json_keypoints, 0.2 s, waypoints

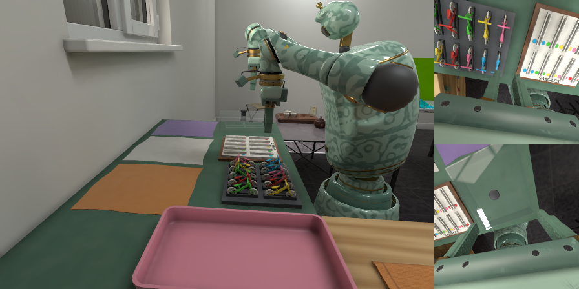R 494 -75 198, 0 0 -100, 0 -100 0, 110. L 425 363 137, -1 -1 -100, 6 -100 1, 24. Base. Camera 441 1092 346, 17 -92 -35, -98 -18 1
{"right": {"points": [493.9, -74.7, 318.4, 493.7, -9.7, 198.4, 493.8, -139.7, 198.3]}, "left": {"points": [426.1, 364.3, 256.8, 426.9, 341.0, 137.0, 424.1, 385.0, 136.6]}, "base": [0.0, 0.0, 0.000]}

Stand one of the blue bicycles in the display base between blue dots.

{"right": {"points": [493.7, -74.7, 318.3, 493.6, -9.7, 198.3, 493.7, -139.7, 198.4]}, "left": {"points": [422.6, 380.0, 225.2, 423.7, 358.3, 105.4, 420.1, 399.2, 105.0]}, "base": [0.1, -0.1, 0.000]}
